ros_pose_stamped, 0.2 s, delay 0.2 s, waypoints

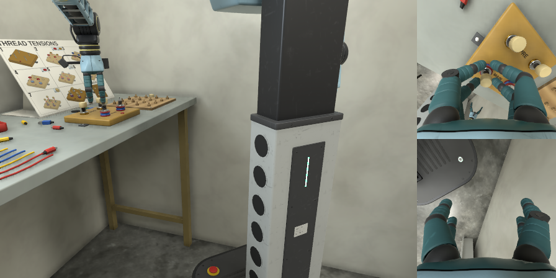R 134 -260 528, 22 -1 -98, 88 -42 20, 112, tips 19 -66 131, 19 66 131, -19 66 131, -19 -66 131. L 310 447 920, 0 0 -100, 100 -9 0, 5, tips 18 13 129, 19 -8 128, -19 -19 131, -19 17 131. Base. Camera -653 503 1076, 86 -40 -31, -42 -91 -1
right_pose: {position: {x: 0.1340, y: -0.2602, z: 0.5278}, orientation: {x: 0.839, y: 0.533, z: 0.090, w: 0.064}}
right_gripper: {position: 0.1117}
right_thumb: {thumb_x: 0.0186, thumb_y: -0.0659, thumb_z: 0.1311}
right_index: {index_x: 0.0186, index_y: 0.0657, index_z: 0.1312}
right_middle: {middle_x: -0.0186, middle_y: 0.0657, middle_z: 0.1312}
right_ring: {ring_x: -0.0186, ring_y: -0.0658, ring_z: 0.1312}
left_pose: {position: {x: 0.3098, y: 0.4469, z: 0.9196}, orientation: {x: 0.738, y: 0.675, z: -0.001, w: 0.001}}
left_gripper: {position: 0.0050}
left_thumb: {thumb_x: 0.0185, thumb_y: 0.0132, thumb_z: 0.1290}
left_index: {index_x: 0.0186, index_y: -0.0079, index_z: 0.1280}
left_middle: {middle_x: -0.0186, middle_y: -0.0186, middle_z: 0.1307}
left_ring: {ring_x: -0.0186, ring_y: 0.0172, ring_z: 0.1306}
base: {forward: 0.0000, left: 0.0000, turn_left: 0.000}

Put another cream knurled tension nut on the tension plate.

right_pose: {position: {x: 0.1340, y: -0.2603, z: 0.5277}, orientation: {x: 0.839, y: 0.533, z: 0.093, w: 0.059}}
right_thumb: {thumb_x: 0.0186, thumb_y: -0.0658, thumb_z: 0.1312}
right_ring: {ring_x: -0.0186, ring_y: -0.0657, ring_z: 0.1312}
left_pose: {position: {x: 0.3098, y: 0.4469, z: 0.9196}, orientation: {x: 0.724, y: 0.690, z: -0.001, w: 0.001}}
left_gripper: {position: 0.0100}
left_thumb: {thumb_x: 0.0185, thumb_y: 0.0162, thumb_z: 0.1300}
left_index: {index_x: 0.0186, index_y: -0.0119, index_z: 0.1290}
left_middle: {middle_x: -0.0186, middle_y: -0.0136, middle_z: 0.1287}
left_ring: {ring_x: -0.0186, ring_y: 0.0132, ring_z: 0.1286}
base: {forward: 0.0000, left: 0.0000, turn_left: 0.001}
